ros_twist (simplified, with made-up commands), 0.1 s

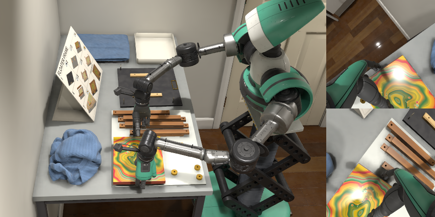R 578 52 83, 5 71 -70, -3 -70 -71, 96, tips 15 -12 123, 23 106 124, 6 106 125, -10 41 66, -22 39 59. L 588 254 84, 0 -71 -71, -3 -71 71, 96, tips 15 12 123, 24 -106 124, 6 -106 125, -10 -40 67, -21 -39 59. Base. Camera 728 1358 1300, -15 -76 -63, -99 13 7

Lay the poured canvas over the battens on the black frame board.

right_twist: {linear: {x: 0.001, y: 0.016, z: 0.003}, angular: {x: 0.00, y: 0.00, z: 0.00}}
right_gripper: {position: 0.096}
right_thumb: {thumb_x: 0.000, thumb_y: 0.000, thumb_z: 0.000}
right_index: {index_x: 0.000, index_y: 0.000, index_z: 0.000}
right_middle: {middle_x: 0.000, middle_y: 0.000, middle_z: 0.000}
right_ring: {ring_x: 0.000, ring_y: 0.000, ring_z: 0.000}
right_little: {little_x: 0.000, little_y: 0.000, little_z: 0.000}
left_twist: {linear: {x: 0.001, y: -0.017, z: 0.000}, angular: {x: -0.04, y: 0.01, z: 0.00}}
left_gripper: {position: 0.096}
left_thumb: {thumb_x: 0.000, thumb_y: 0.000, thumb_z: 0.000}
left_index: {index_x: 0.000, index_y: 0.000, index_z: 0.000}
left_middle: {middle_x: 0.000, middle_y: 0.000, middle_z: 0.000}
left_ring: {ring_x: 0.000, ring_y: 0.000, ring_z: 0.000}
left_little: {little_x: 0.000, little_y: 0.000, little_z: 0.000}
cmd_vel: {linear: {x: 0.000, y: 0.000}, angular: {z: 0.00}}
